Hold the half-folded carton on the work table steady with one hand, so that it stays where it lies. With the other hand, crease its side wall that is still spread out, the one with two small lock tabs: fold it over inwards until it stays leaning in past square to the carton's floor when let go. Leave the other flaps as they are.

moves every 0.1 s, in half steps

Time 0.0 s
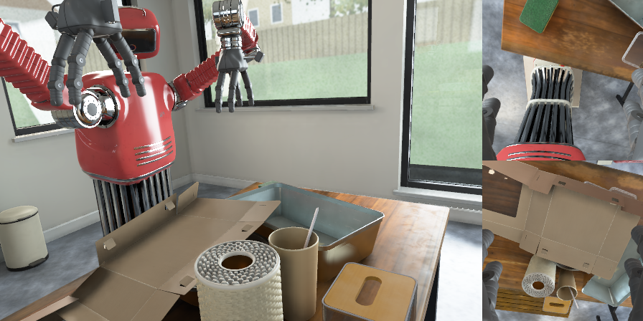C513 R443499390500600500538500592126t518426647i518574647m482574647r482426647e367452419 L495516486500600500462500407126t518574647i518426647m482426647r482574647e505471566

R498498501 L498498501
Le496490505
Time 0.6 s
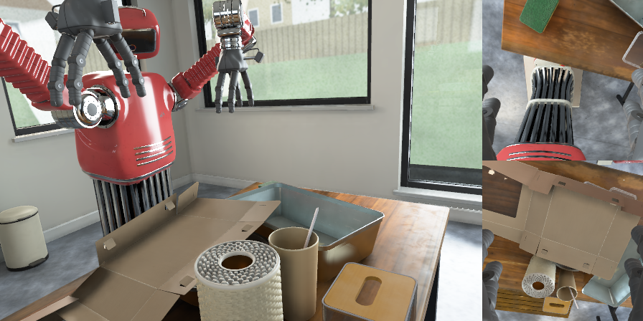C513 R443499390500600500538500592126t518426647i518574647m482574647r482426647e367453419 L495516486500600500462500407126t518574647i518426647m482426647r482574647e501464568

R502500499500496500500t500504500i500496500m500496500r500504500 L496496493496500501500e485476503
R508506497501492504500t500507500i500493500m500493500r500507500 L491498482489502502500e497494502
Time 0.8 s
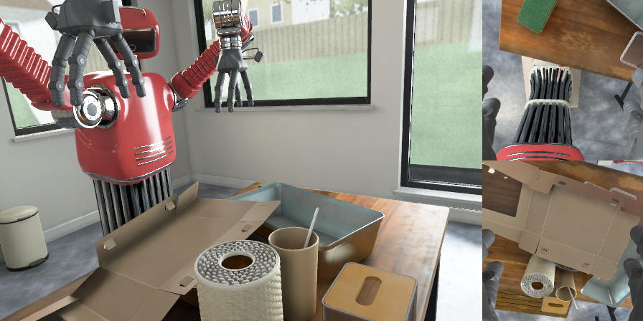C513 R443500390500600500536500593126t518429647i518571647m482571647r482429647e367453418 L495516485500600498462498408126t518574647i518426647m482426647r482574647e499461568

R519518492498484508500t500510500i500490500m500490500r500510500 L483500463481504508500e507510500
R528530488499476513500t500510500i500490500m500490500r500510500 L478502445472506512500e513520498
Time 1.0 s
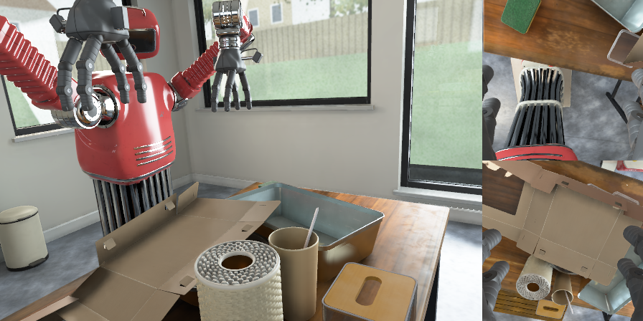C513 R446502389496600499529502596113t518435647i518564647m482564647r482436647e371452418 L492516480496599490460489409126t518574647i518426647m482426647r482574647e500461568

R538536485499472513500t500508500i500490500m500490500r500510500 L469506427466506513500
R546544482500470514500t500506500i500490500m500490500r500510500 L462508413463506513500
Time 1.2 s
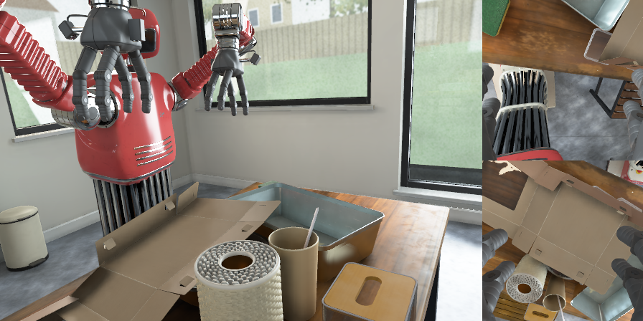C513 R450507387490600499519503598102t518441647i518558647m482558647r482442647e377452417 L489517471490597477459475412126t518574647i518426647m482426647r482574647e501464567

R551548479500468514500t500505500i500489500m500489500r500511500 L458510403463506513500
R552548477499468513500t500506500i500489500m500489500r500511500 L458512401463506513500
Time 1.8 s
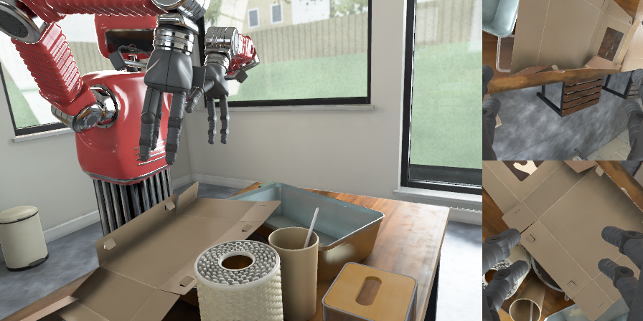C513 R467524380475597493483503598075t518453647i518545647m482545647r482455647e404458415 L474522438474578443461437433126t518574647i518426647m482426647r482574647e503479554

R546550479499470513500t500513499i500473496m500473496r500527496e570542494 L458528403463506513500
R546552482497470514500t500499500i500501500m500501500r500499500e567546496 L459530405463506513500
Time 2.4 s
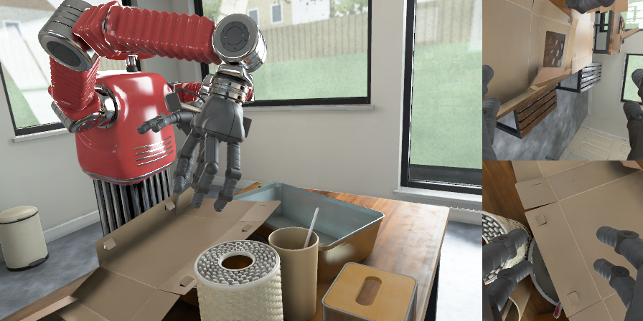C513 R480540374465592482453499588066t518459647i518540647m482540647r482460647e426472414 L462533410460547422468413464126t518574647i518426647m482426647r482574647e498507538

R522536493499470513500e534536501 L477540448464506512500
R516532495499472513500e525528505 L480538458464506512500
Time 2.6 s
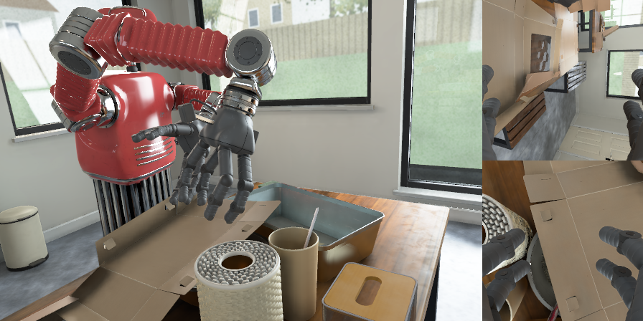C513 R483545372461589477441496581071t518456647i518543647m482543647r482457647e429476415 L459538403455532416472406480126t518574647i518426647m482426647r482574647e494520535

R509524496499478510500 L487530473471504510500
R507516500500484507500 L492522484480502506500
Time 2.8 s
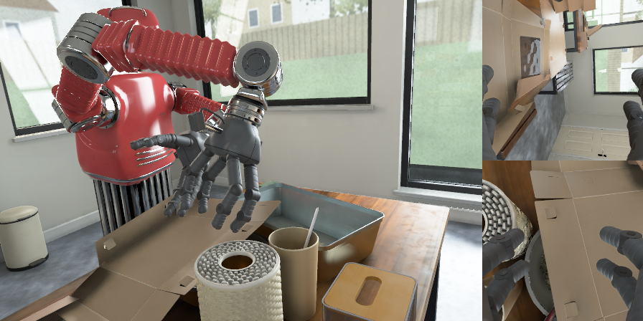C513 R484548372460588474435493576072t518456647i518544647m482544647r482456647e432479415 L459541400453522414475404489126t518574647i518426647m482426647r482574647e490531533

R502506499499490503500 L494512492489502502500
R498500501
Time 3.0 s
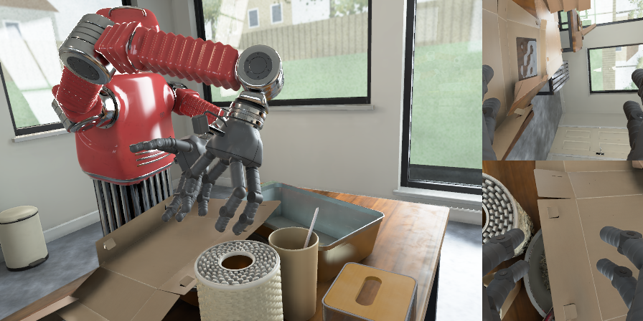C513 R484549372460587472433493574072t518456647i518544647m482544647r482456647e433479416 L458542399452519414476403492126t518574647i518426647m482426647r482574647e487536532

hold
hold
hold
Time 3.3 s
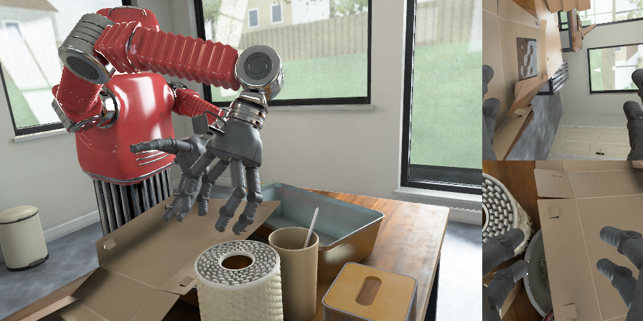C513 R484549372460587472433493574072t518456647i518544647m482544647r482456647e432479416 L458542400452519414476403492126t518574647i518426647m482426647r482574647e487536532

hold
L498496501
R497494502 L498494501
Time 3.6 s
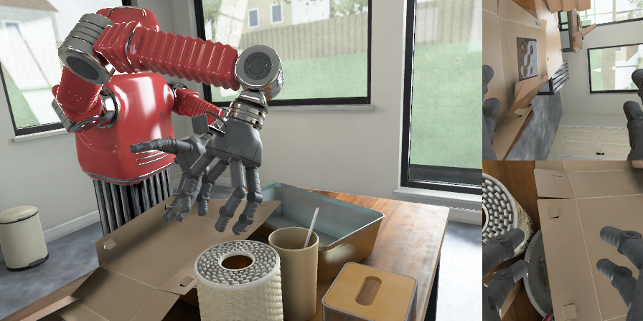C513 R484549372460587472433493574072t518456647i518544647m482544647r482456647e432479415 L458542400452519414476403492126t518574647i518426647m482426647r482574647e487536532

hold
hold
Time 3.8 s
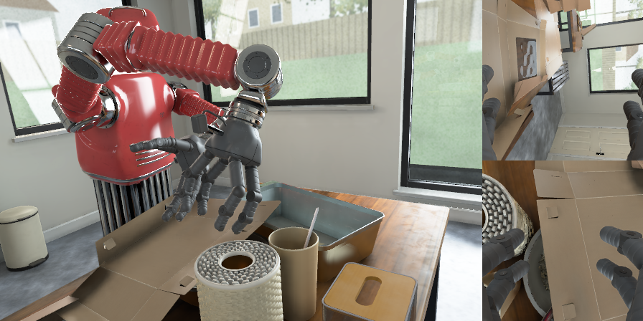C513 R484548372460587472433493574072t518456647i518544647m482544647r482456647e432479415 L458542400452519414476403492126t518574647i518426647m482426647r482574647e487536532

hold
R500506500499494503500t500501500i500499500m500499500r500501500 L500508500
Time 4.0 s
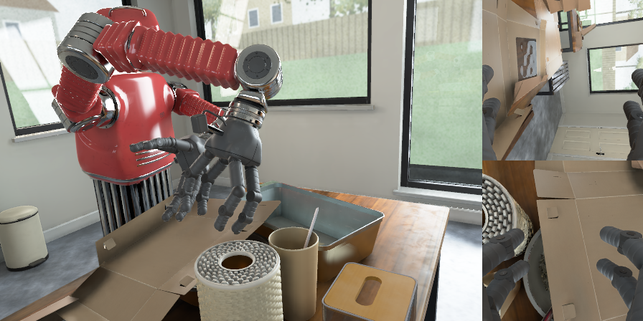C513 R484549372460587472433493574072t518456647i518544647m482544647r482456647e432479415 L458542399452519414476403492126t518574647i518426647m482426647r482574647e487536532

R501514502500486507500 L501520502e497508502
R502522503499482510500 L504528502e499506503
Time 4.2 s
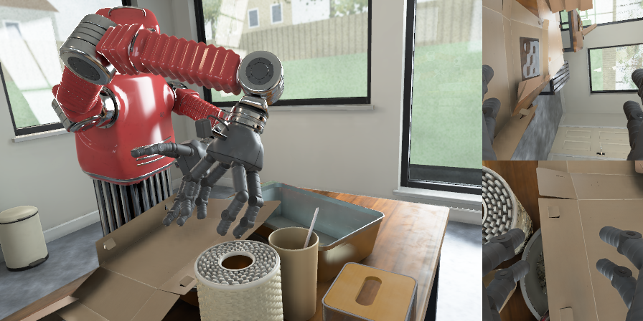C513 R484551372459586470429490569070t518457647i518543647m482543647r482457647e433479416 L458545400452519414476403492126t518574647i518426647m482426647r482574647e486537532

R504522502498480508500e506516498 L507528503e499506503
R504520502498480508500e504516495 L506528501e498508501
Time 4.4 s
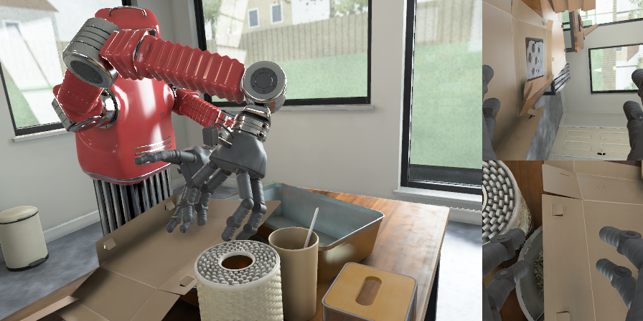C513 R485553372459585467425489565070t518457647i518543647m482543647r482457647e434481416 L459548400452519414476403492126t518574647i518426647m482426647r482574647e486537532

R501514502501480509500e503512498 L503520501e497504499
R501512504501482509500e504508499 L501514502502500499500
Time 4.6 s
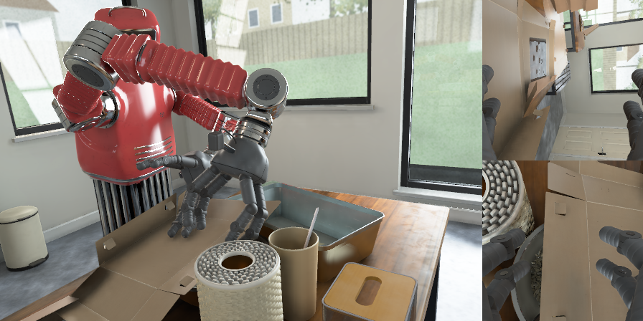C513 R485555372458583463420485558070t518457647i518543647m482543647r482457647e434482415 L460551400452519414476403492126t518574647i518426647m482426647r482574647e486538532

R502506503499486506500e502506499 L501508502
R501500502499492503500
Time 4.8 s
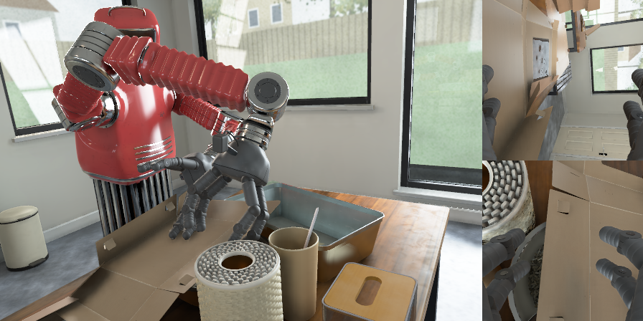C513 R486556372458582461418484554070t518457647i518543647m482543647r482457647e434483415 L460552400452520414475403492126t518574647i518426647m482426647r482574647e486538532

hold
hold
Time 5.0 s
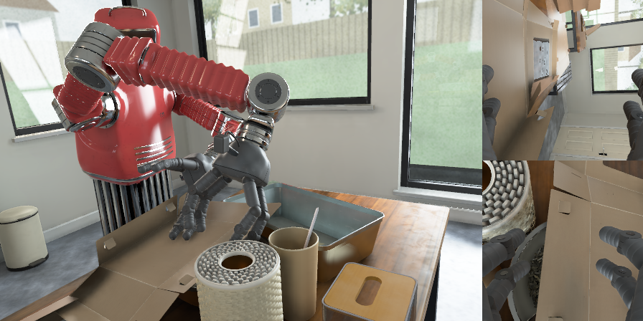C513 R486556372458582461417483554070t518457647i518543647m482543647r482457647e434483415 L460552400452520414476403491126t518574647i518426647m482426647r482574647e486538532

hold
hold
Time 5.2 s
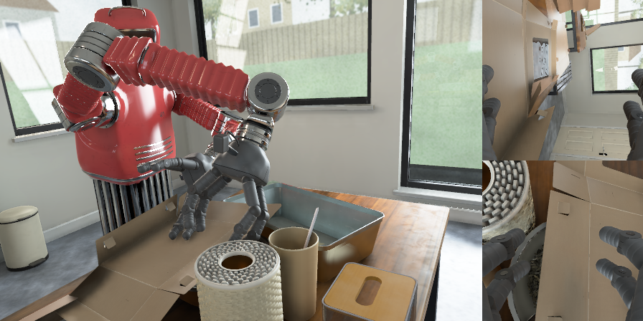C513 R486556372458582461417484554070t518457647i518543647m482543647r482457647e434483415 L460552400452520414475403491126t518574647i518426647m482426647r482574647e486538532

R497506499501496502500 L500498500
R497514499504492502500
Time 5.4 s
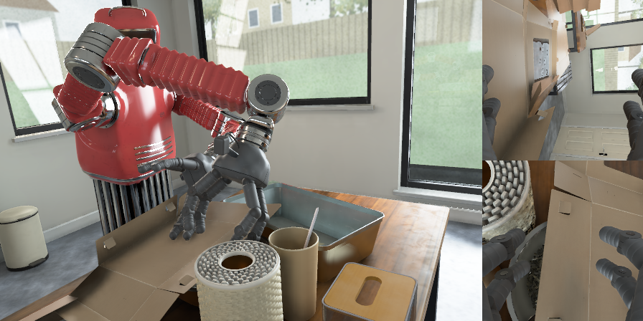C513 R486557372458582461416482552070t518457647i518543647m482543647r482457647e434483415 L460552400452520414475403491126t518574647i518426647m482426647r482574647e486538532

R500518500 L498498501
R502520503
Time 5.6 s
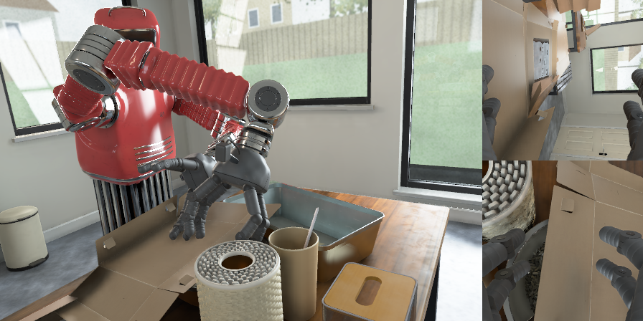C513 R486560372459582461416482551070t518457647i518543647m482543647r482457647e435484415 L460552400452520414475403492126t518574647i518426647m482426647r482574647e486538532

R496518508500500500500
R489514512
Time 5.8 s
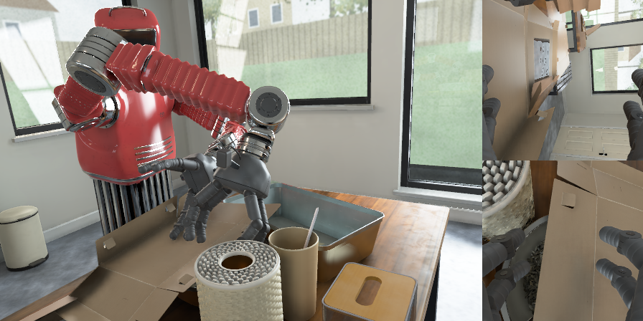C513 R485562373458582461416481551070t518457647i518543647m482543647r482457647e435485415 L460552400452520414476403491126t518574647i518426647m482426647r482574647e486538532

R484506513
R483498514
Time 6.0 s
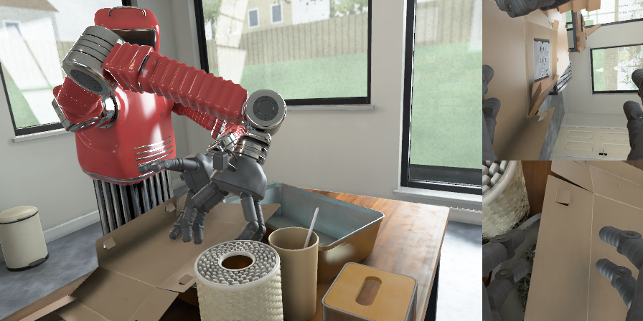C513 R484563374459582461416481551070t518457647i518543647m482543647r482457647e434484414 L460552400452520414475403491126t518574647i518426647m482426647r482574647e486538532

R485482510
R486468507503500501500
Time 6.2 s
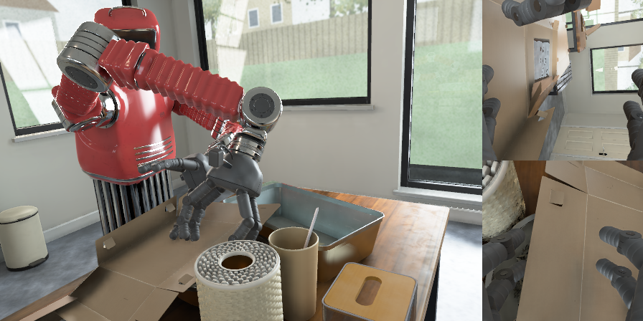C513 R482561375459582461416481550070t518457647i518543647m482543647r482457647e432483414 L460552400452520414475403491126t518574647i518426647m482426647r482574647e486538532

R482458505511494502500
R478458503521488506500
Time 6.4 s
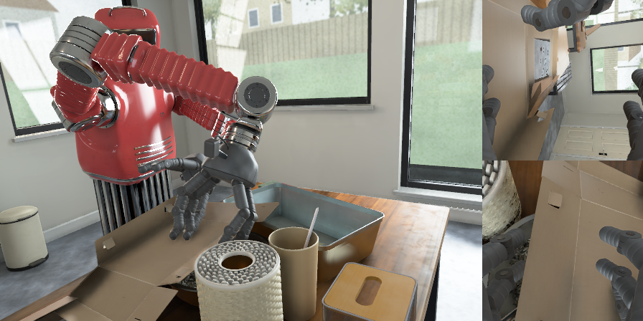C513 R480557376459584464414478547070t518457647i518543647m482543647r482457647e429480413 L460552400452520414476403492126t518574647i518426647m482426647r482574647e486538532

R475460502526484507500
R474466505527484508500r500500499
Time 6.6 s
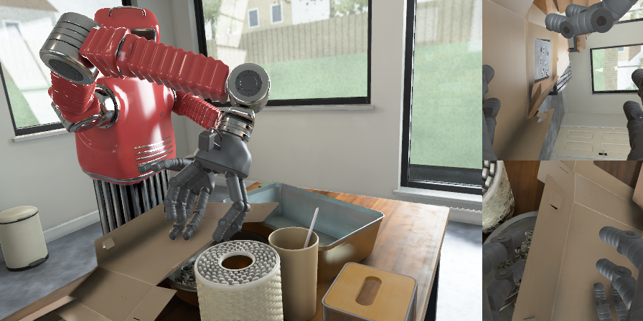C513 R478553376459586471412471539070t518457647i518543647m482543647r482456647e426479412 L460552400452520414476403492126t518574647i518427647m482426647r482574647e486538532

R476470507527484508500
R474474508527484508500e476506485
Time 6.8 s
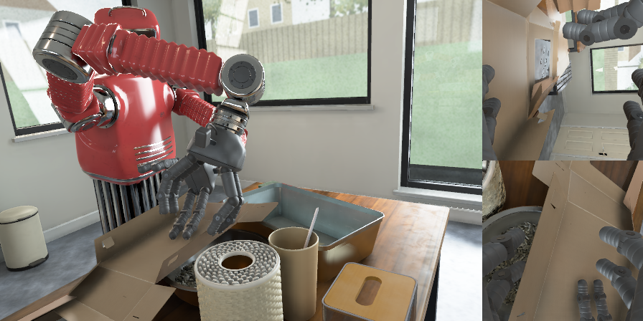C513 R475550377458588477411465530070t518457647i518543647m482543647r482455646e424478411 L460552400452520414476403491126t518574647i518427647m482426647r482574647e486538532

R472480509526484507500e475508483
R471488510528484506500e480504487 Li500498499
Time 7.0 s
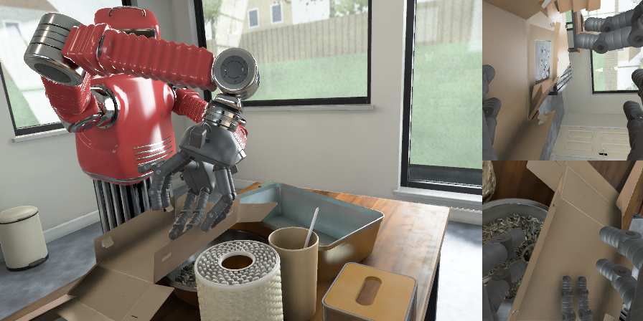C513 R473549378457588482411461523070t518457647i518543647m482543647r482454646e420479409 L460552400452520414476403491126t518574647i518427647m482427647r482574647e486538532

R472492512529484507500r500503501
R474498512527484508500r500504501
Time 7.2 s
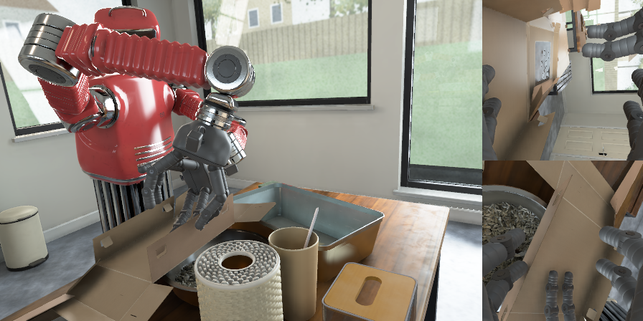C513 R470548380456589489411457513070t518457647i518543647m482543647r482454646e418479408 L460552400452520414476403491126t518574647i518427647m482427647r482574647e486538532

R474504512527484508500
R474508512526484507500r500504500 Li500497499
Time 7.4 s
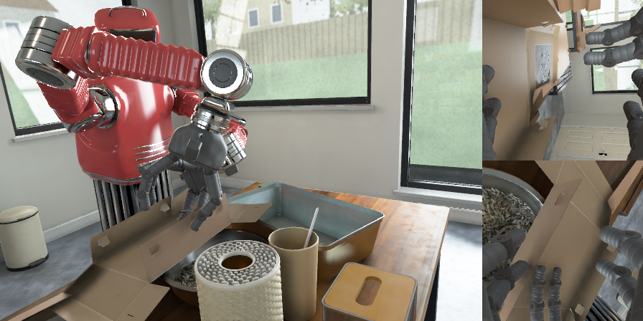C513 R467549381453588496412453500070t518457647i518543647m482543647r482456647e418480407 L460552400452520414476403491126t518574647i518427647m482427647r482574647e486538532

R477512513523488506500r500504500
R482514512518490505500e502502499
